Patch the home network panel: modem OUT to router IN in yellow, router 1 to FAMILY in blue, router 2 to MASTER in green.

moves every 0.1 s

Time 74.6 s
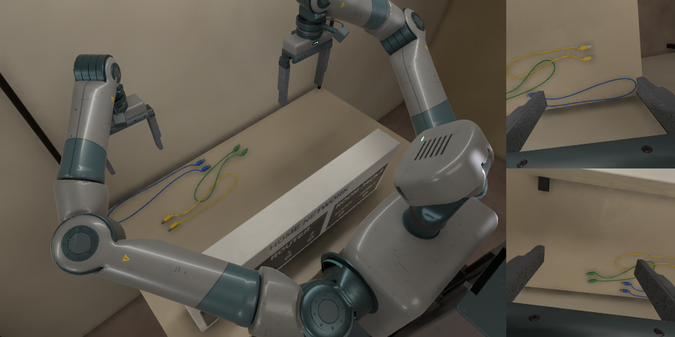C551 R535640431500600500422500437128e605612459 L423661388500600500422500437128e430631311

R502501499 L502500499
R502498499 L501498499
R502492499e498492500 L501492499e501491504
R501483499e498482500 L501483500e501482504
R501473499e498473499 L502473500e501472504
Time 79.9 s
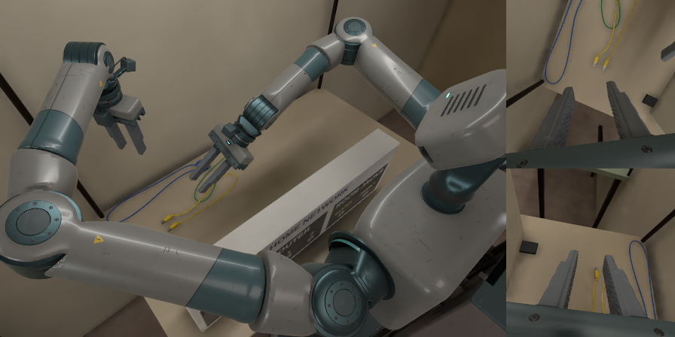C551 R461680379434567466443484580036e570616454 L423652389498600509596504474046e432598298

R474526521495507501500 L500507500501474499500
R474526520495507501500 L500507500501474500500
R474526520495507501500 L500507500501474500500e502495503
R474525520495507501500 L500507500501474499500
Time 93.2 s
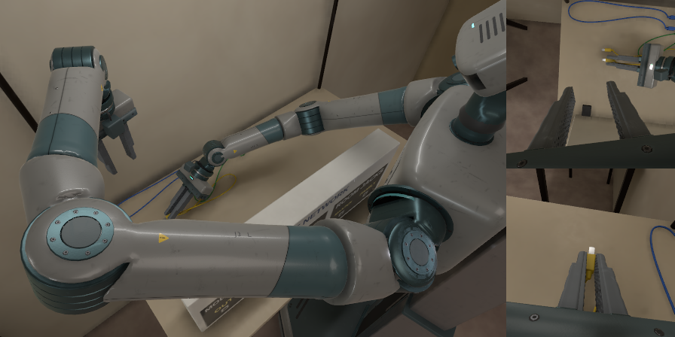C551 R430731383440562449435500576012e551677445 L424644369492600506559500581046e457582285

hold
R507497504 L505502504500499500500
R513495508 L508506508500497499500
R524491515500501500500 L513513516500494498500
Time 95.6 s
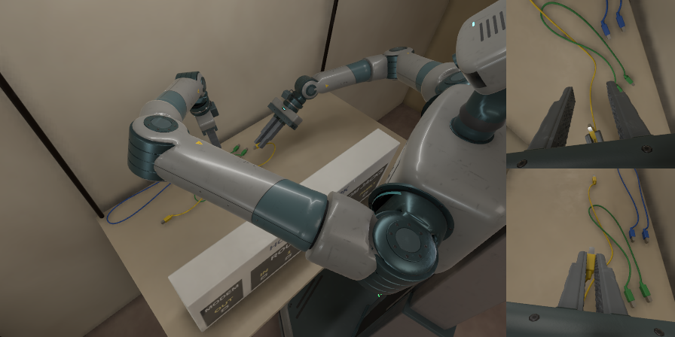C551 R507714451437564457443500583012e631660497 L470698439516598515459492591046e460606346

R536513550501502499500 L536540552502475492500
R536513550501502499500 L536539552502474492500
R536513550501502499500 L535539551502474493500
R536513549501502499500 L534540550503475493500
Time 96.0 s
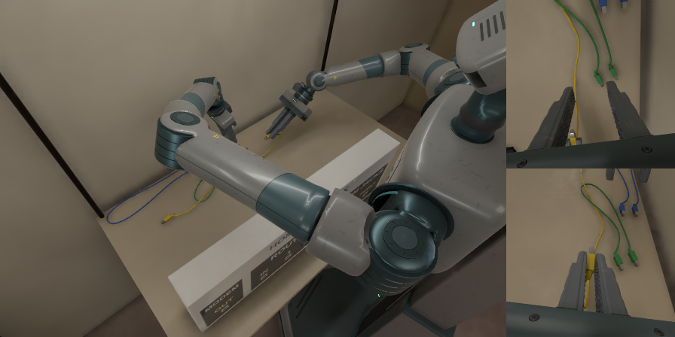C551 R518719467436565459445500584012e643657497 L481711456519596521435496576046e466616360

R534512547501502499500 L533542548503476493500
R529510541 L528546542503480494500
R524508533500502500500 L523551534502483495500
R517506522 L515553523501488497500
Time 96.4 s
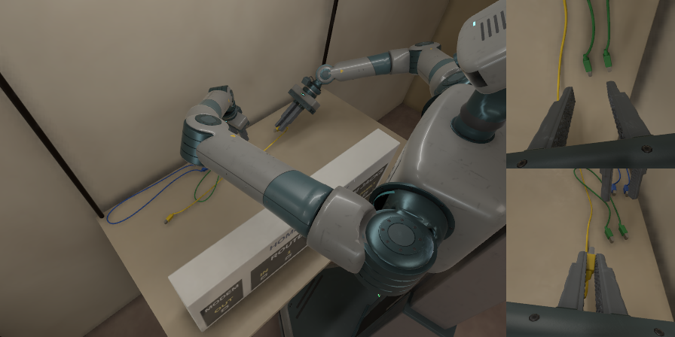C551 R527722480436566460447500585012e651655496 L490725469520594527420500561046e475627371

R510504513 L509552513501493498500
L504543506
L501533501
L501520499
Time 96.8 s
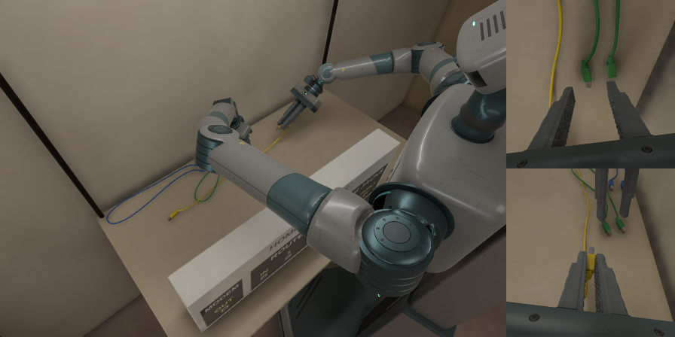C551 R528722483436566460447500585012e653654496 L491738472520594528418501557046e481639375

R501500499
hold
hold
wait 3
R499500498 L499500498
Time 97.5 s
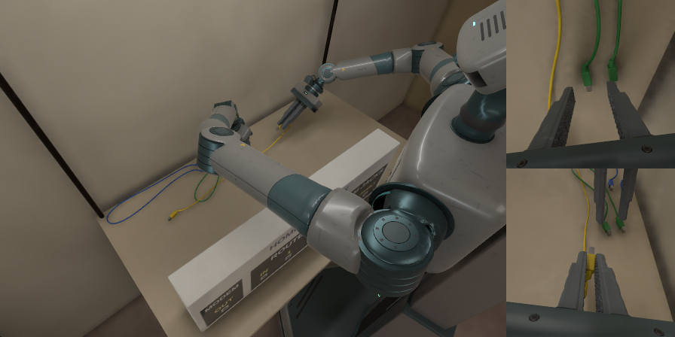C551 R529722483436566460447500585012e653654496 L491740472520594529418500557046e482641375

R498500497 L499500496
hold
hold
hold
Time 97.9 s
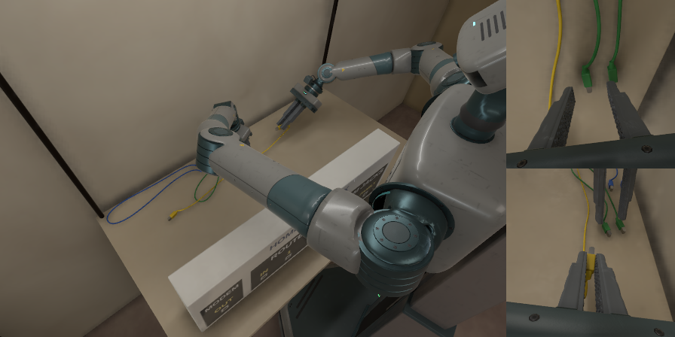C551 R528722483436566460447500585012e652654496 L491740471520594529418500557046e481641375

L500500498
hold
hold
L501504497500499500480
L503508497
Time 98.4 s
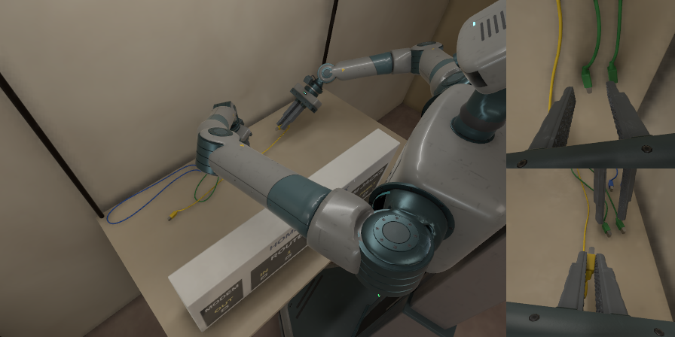C551 R528722482436566460447500585012e652654496 L491740471520594529418500557029e481641375

L503511496
L502512497
L501514498
L501515498
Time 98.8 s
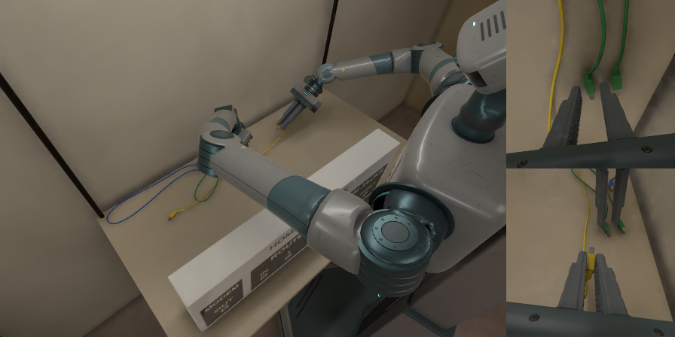C551 R528722482436566460447500585012e652654496 L491744471520594529417500556026e482643375

L501513499
L500510499501500500500
hold
hold
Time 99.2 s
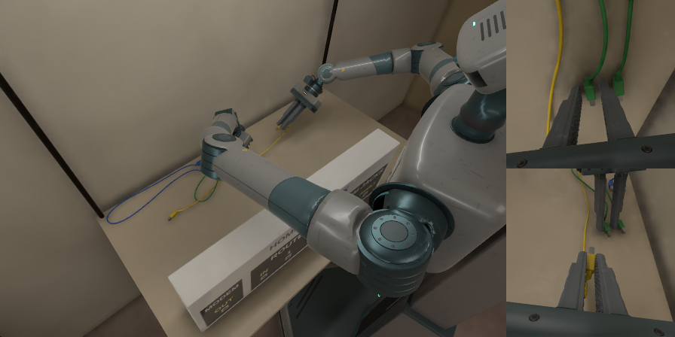C551 R528722483436566460447500585012e652654496 L491747471520594529418500557026e483646375

hold
L500500498500500500474
hold
hold
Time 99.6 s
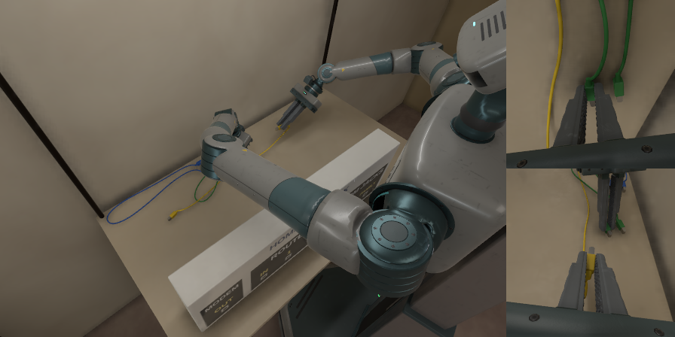C551 R528722483436566460447500585012e652654496 L491747471520594529418500557012e483646375

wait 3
L500494498
L501487498
L501474497
L504466494500502500500
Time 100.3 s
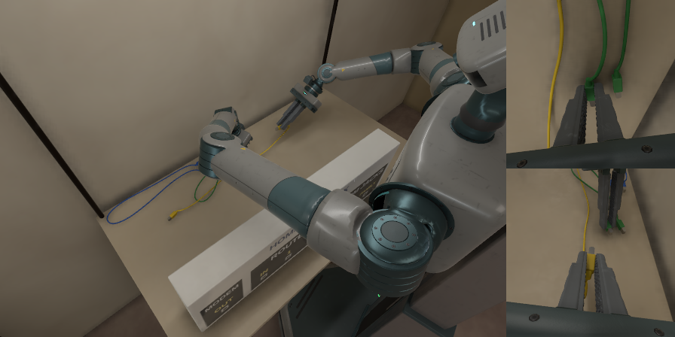C551 R528722483436566460447500585012e652654496 L491744471520594529417500557012e482643374

L509464484500504500500e482464491
L518468473500508500500
L528479460500511500500
L537491452500514499500
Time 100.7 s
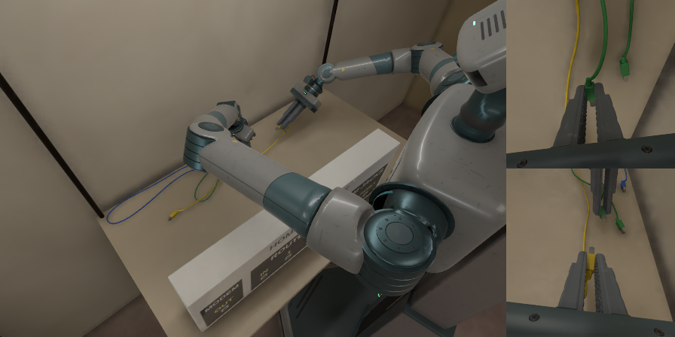C551 R528722483436566460447500585012e652654496 L496734465521594528421499562012e475632370

L544505449499516499500
L548514451499516499500
L545522459499514499500
L538526467500512500500
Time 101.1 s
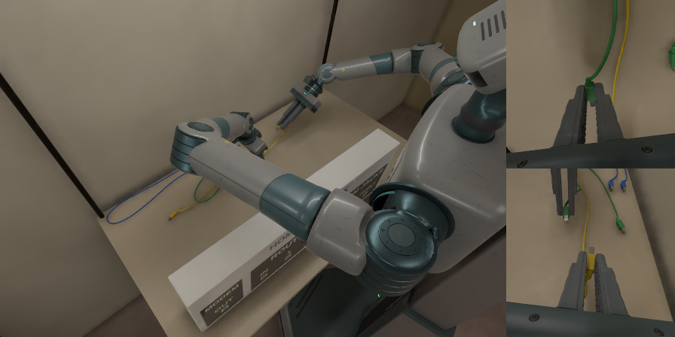C551 R528722482436566460447500585012e652654496 L509737450526594524432500573012e471628365

L526527478500508500500
L516527486
L508522492
L503517496500501500500
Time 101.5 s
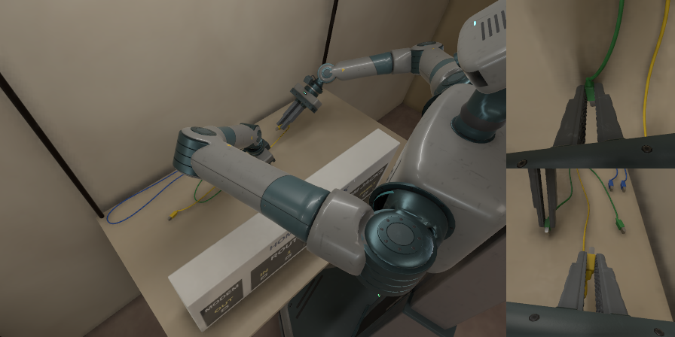C551 R528722483436566460447500585012e652654496 L516744445527594522437500578012e472632366

L501510498
hold
hold
hold
hold
